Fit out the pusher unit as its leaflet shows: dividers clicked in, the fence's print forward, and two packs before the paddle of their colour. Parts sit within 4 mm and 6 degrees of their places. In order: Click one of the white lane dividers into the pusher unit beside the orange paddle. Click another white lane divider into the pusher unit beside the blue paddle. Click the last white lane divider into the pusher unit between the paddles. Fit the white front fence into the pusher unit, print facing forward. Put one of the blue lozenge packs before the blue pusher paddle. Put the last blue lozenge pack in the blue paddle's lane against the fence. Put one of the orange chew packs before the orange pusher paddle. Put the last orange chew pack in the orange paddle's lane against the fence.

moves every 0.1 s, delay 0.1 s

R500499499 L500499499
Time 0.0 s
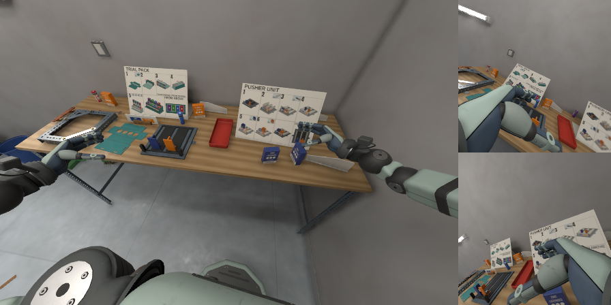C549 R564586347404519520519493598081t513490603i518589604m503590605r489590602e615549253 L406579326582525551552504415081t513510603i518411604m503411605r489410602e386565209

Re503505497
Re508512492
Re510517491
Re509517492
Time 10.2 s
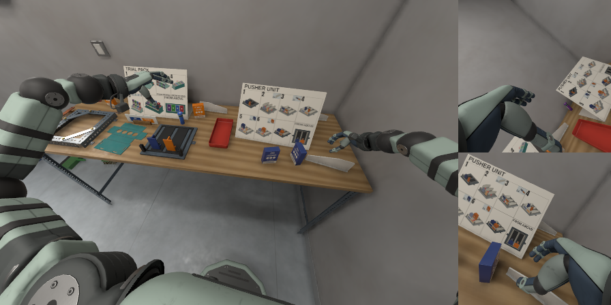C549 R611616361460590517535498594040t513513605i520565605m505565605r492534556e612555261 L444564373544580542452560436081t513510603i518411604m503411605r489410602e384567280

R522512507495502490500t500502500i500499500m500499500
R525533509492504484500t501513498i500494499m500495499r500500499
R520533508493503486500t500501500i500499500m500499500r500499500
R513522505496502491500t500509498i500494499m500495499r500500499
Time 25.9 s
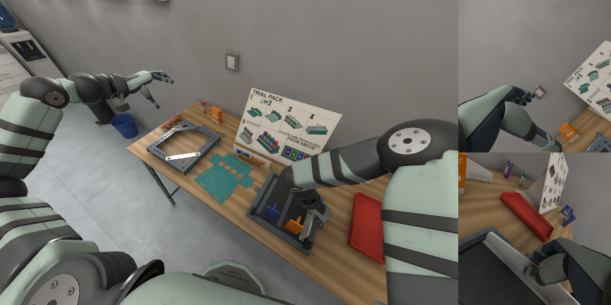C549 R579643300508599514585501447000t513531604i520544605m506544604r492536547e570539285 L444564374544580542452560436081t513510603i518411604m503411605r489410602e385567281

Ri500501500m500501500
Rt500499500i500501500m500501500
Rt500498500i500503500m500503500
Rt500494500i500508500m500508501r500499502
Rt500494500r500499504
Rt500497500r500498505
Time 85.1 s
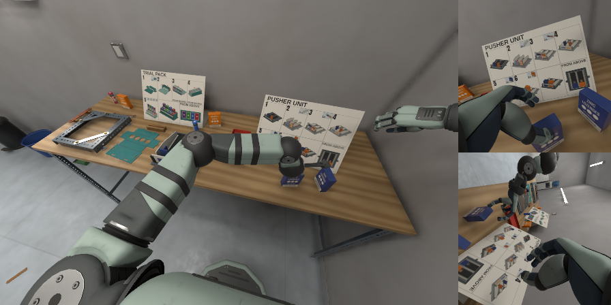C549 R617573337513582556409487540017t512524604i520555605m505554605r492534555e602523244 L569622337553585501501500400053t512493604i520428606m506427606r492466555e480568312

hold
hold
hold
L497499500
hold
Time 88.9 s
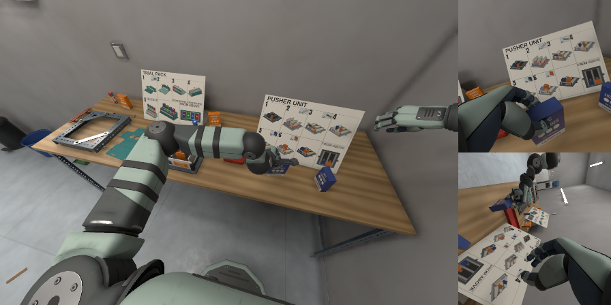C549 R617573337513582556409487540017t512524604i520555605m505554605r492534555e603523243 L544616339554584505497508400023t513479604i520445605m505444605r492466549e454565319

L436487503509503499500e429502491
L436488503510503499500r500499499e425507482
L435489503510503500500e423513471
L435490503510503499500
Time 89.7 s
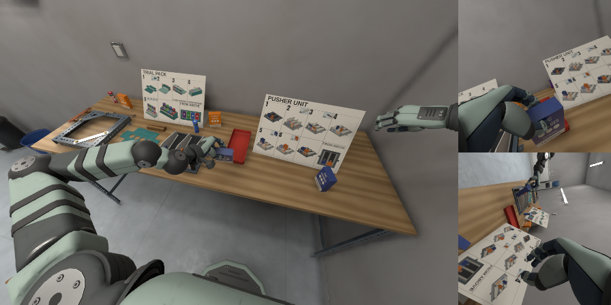C549 R617572337513582556409487540017t512524604i520555605m505554605r492534555e603524243 L490606344557579523488535407023t513479604i520445605m505444605r492464547e391572292

L435495504511504498500
L435497504511504498500
L435498504510503498500e489495450
L435500504509503498500t503483495e495492460
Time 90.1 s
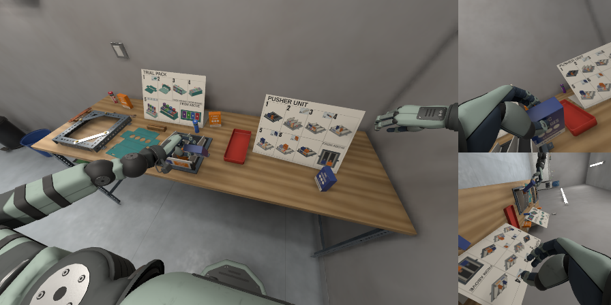C549 R617572338513582556409487540017t512524604i520555605m505554605r492534555e603524244 L462604346561573532485550415023t513479604i520445605m505444605r492464547e377573262

L435503504508503499500
L437505503507502499500
L440510503507502498500
L444516503506502498500
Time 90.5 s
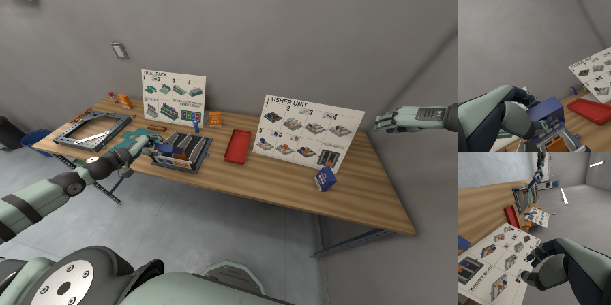C549 R617573338513582556409488540017t512524604i520555605m505554605r492534555e604524244 L434606349564567538483561422023t514479604i520444605m505444605r492464547e375571248

L460521502
L476523501501501500500
L489519500
L497512499
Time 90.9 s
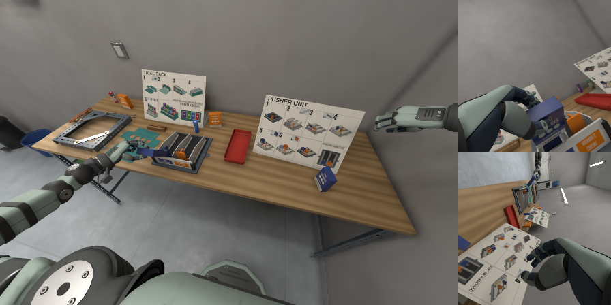C549 R617573338513582556409488540017t512524604i520555605m505554605r492534555e604524244 L415616350566563540482565426023t514479604i520444605m505444605r492464547e375574250

hold
L501501499
hold
hold
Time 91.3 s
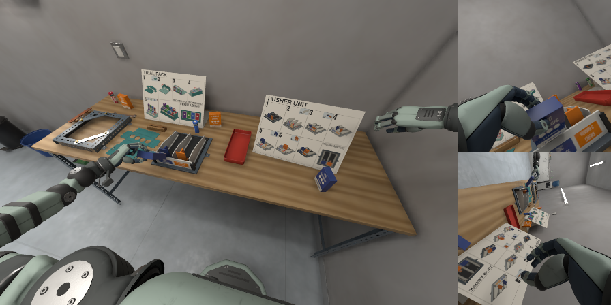C549 R617573338513582556409488540017t512524604i520555605m505554605r492534555e604524244 L415618351566563540482565426023t514479604i520444605m505444605r492464547e375574251

Lt501483495
hold
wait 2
L501499498
L502499498
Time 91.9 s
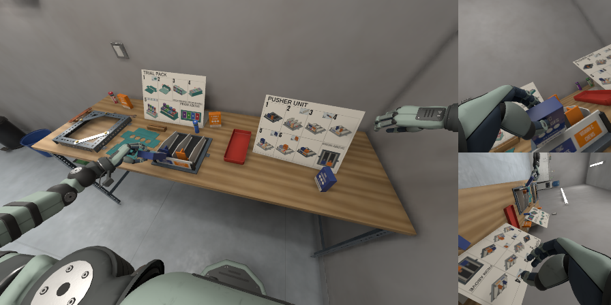C549 R617573338513582556409488540017t512524604i520555605m505554605r492534555e604524244 L415618351566564540483565426023t514479604i520444605m505444605r492464547e375574251

hold
hold
hold
L504503503502500499500
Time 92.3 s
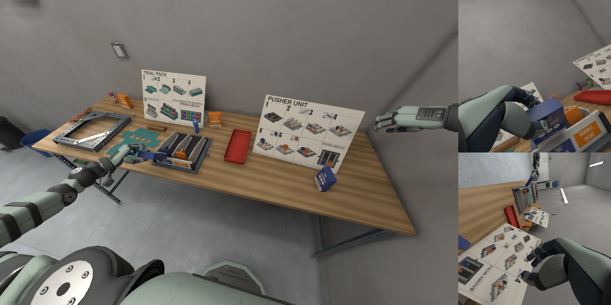C549 R617573338513582556409488540017t512524604i520555605m505554605r492534555e604524244 L415618350566564540483565426023t514479604i520444605m505444605r492464547e375574251

L507506506503501499500
L507505511502501499500
L505502514
L504501514498500501500
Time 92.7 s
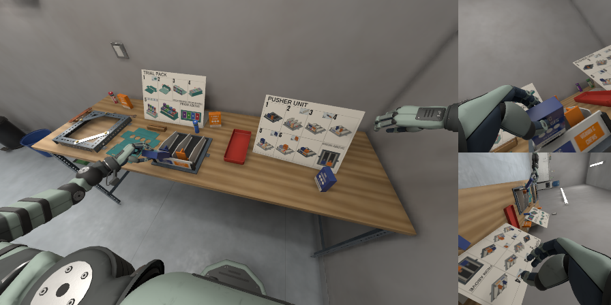C549 R617573338513582556409488540017t512524604i520555605m505554605r492534555e604524244 L418620355567561541483567428023t514479604i520444605m505444605r492464547e376576258

L503503512494500502500
L504503514489500503500
L505503516484499504500t499483496
L505503517481499505500
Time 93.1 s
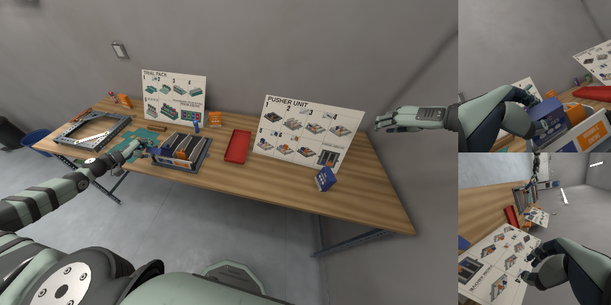C549 R617573338513582556409488540017t512524604i520555605m505554605r492534555e604524244 L419622361565568533480557420023t514479604i520444605m505444605r492464546e377576261

L505502517479500505500
L504501516477500505500
L504501515476500506500
L504502513479500506500
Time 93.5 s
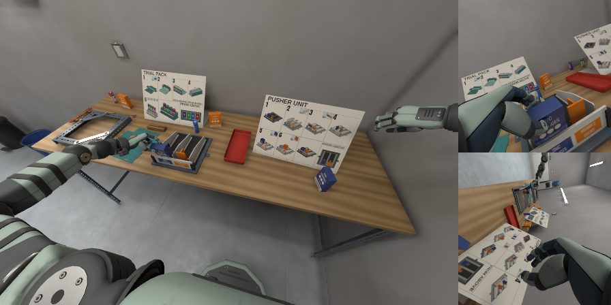C549 R617573338513582556409488540017t512524604i520555605m505554605r492534555e604524244 L421624367559580508477526406023t514480604i520444605m505444605r492464546e379574270

L504502510483500505500
L503501505489500503500
hold
L500499499
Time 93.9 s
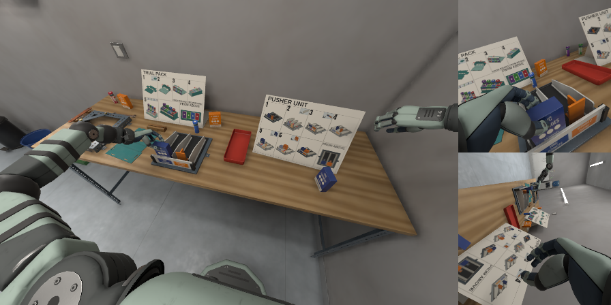C549 R617573337513582555409488540017t512524604i520555605m505554605r492534555e603524244 L421625370554584490476504403023t513480604i520444605m505444605r492464546e385572282

hold
hold
L501499499500500500500
L501499499
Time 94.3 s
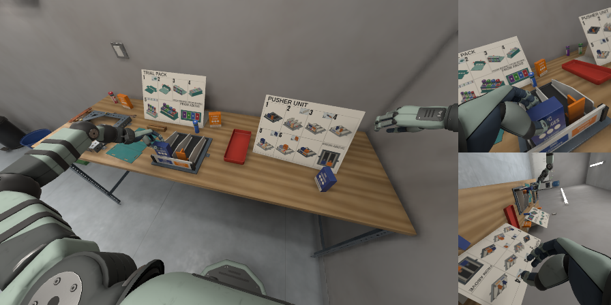C549 R617573338513582556409488540017t512524604i520555605m505554605r492534555e604524244 L422625370554584490476504403023t513480604i520444605m505444605r492464546e385572283

hold
L500500499
L500504499501500501500
L500508500501499502500
L500509500500499502500
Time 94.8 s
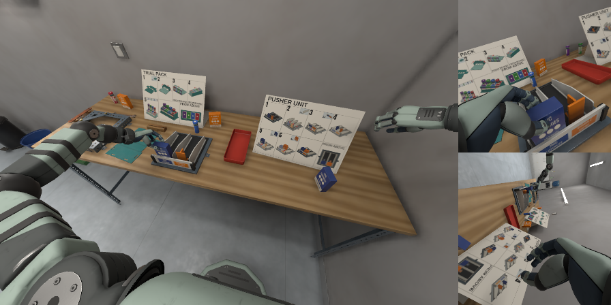C549 R617573338513582556409488540017t512524604i520555605m505554605r492534555e603524244 L421625370553584490476503403023t513480604i520444605m505444605r492464546e385572283

L500507500500500502500t500487496i499507498m500505498
Lt500496499i499502499m500502499
L500500499t500501500i500499500m500499500
hold
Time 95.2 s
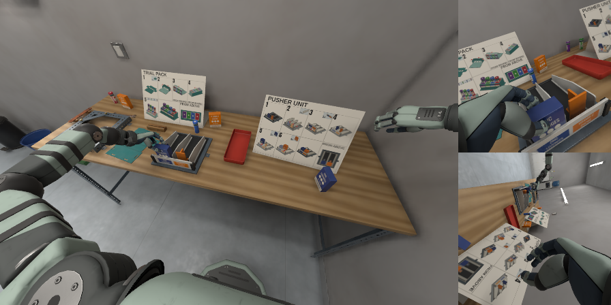C549 R617573338513582556409488540017t512524604i520555605m505554605r492534555e603524244 L421629370551585490476502403024t513480604i520444605m506444605r492464546e386572284

Li500499500m500499500
Lt500501500i500499500m500499500
Lt500502500i500497500m500497500
Lt500506500i500493500m500493500r500501503
Li500493500m500493500r500502505
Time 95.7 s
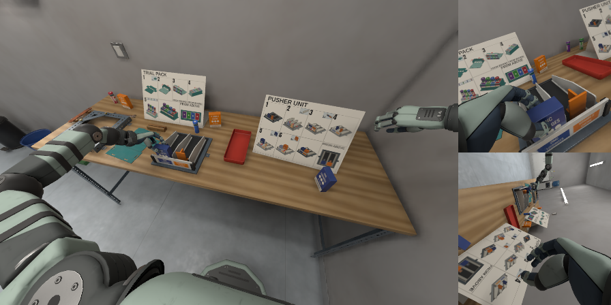C549 R617573338513582556409488540017t512524604i520555605m505554605r492534555e603524244 L421629370551585490476503403030t513483605i520441605m506441605r492464547e385572283

Lt500503500r500502505
Lr500501505
Lr500500504
L500498499r500500503
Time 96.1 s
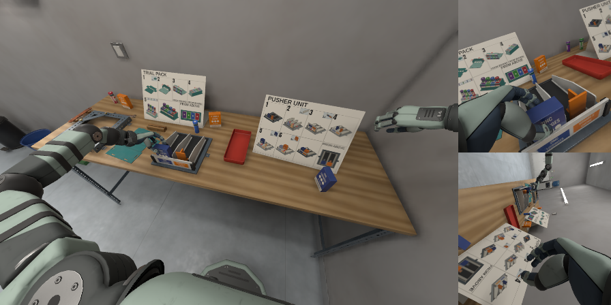C549 R617573337513582556409488540017t512524604i520555605m505554605r492534555e603524244 L421629370551585490476503403040t513487605i520435605m506435605r492466554e385572283

L500493498t499499500
L500486496r500500501
L500482494
L501483492
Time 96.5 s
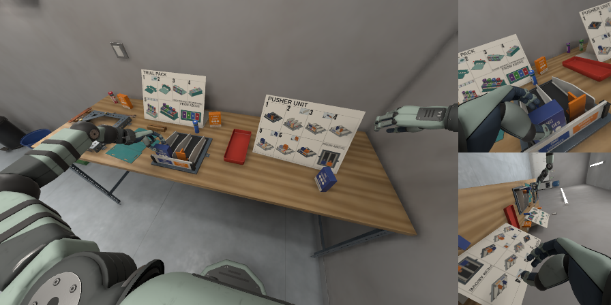C549 R617573337513582556409488540017t512524604i520555605m505554605r492534555e603524244 L421625370551585490477503403039t512487605i520435605m506435605r492466555e385572282

L502490485
L502498479
L501504484
L500508493
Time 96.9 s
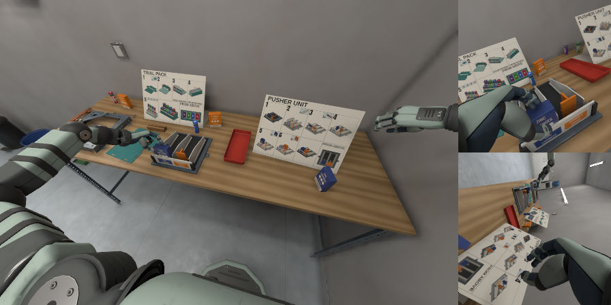C549 R617573337513582556409488540017t512524604i520555605m505554605r492534555e603524244 L421622363551585490476503403039t512486605i520435605m506435605r492466555e382571277

L500511499
L501511500
L501506499
L500503498
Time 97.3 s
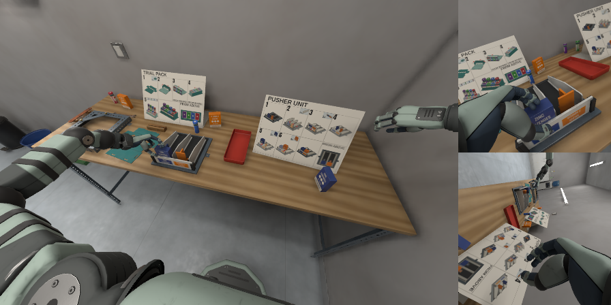C549 R617573338513582556409488540017t512524604i520555605m505554605r492534555e603524244 L422626363551585491476503403038t512486605i520435605m506436604r492466555e381572276

Lm499499501
Lm499499501
hold
Re505503495
Re509505489
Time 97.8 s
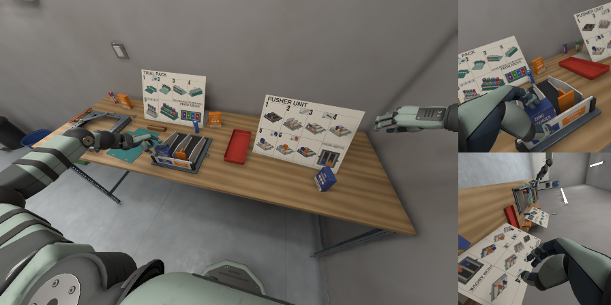C549 R617573338513582556409488540017t512524604i520555605m505554605r492534555e604524243 L422626363551585491476504403039t512486605i520435605m506436605r492466555e381572276

Re511507487 Lm499498502
Re511508488
Re511509490
Re510510492 Lm499498501
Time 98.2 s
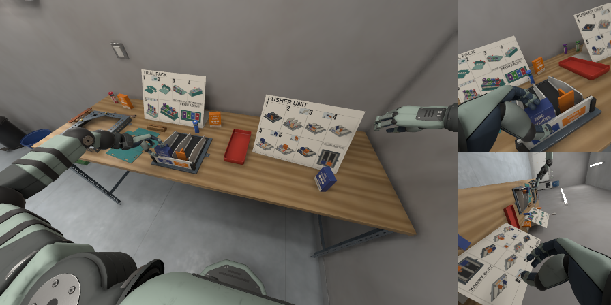C549 R617573338513582556409487540017t512524604i520555605m505554605r492534555e609527238 L422626364551585491476504403039t512486605i520435605m505436605r492466555e381572277

R500499500e510511494
Re510512496 Lm499497501
Re509513498
Re508513499
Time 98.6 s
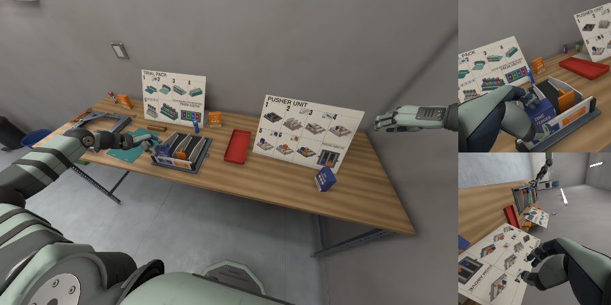C549 R617573338513582556409487540017t512524604i520555605m505554605r492534555e613533235 L422626364551585491476504403039t512486605i520435605m505436605r492466555e381572277

Re508513501
Re507513502
Re507514504 Lm499497501
Re506513505
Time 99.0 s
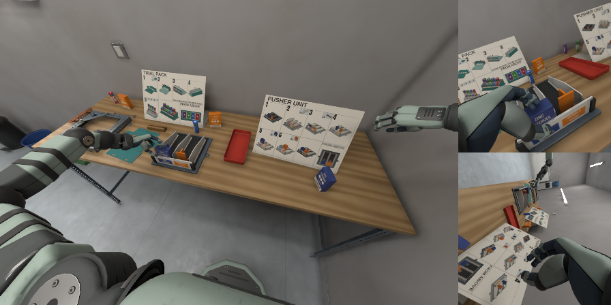C549 R617573338513582556409488540017t512524604i520555605m505554605r492534555e616537235 L422626364551585491476504403039t512486605i520435605m505435605r492466555e381572277

Re505512506
Re504513507 Lm499496502
R499499500e504514507
Re503512508
